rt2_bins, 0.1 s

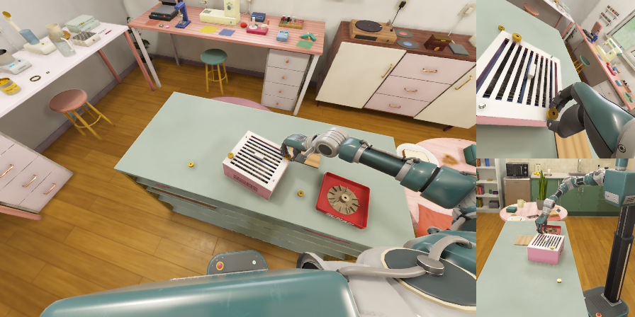R 493 -253 132, 0 0 -100, 87 50 0, 19, tips 14 27 124, 24 61 126, 6 61 125, -10 42 56, -22 42 51. Base. Head -5 58. Camera 121 -11 738, 53 -4 -85, -9 -100 0

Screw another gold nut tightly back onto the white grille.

0 128 128 128 128 128 103 246 128 129 128 128 127 127 128 128 128 128 128 128 128 128 128 128 128 128 128 128
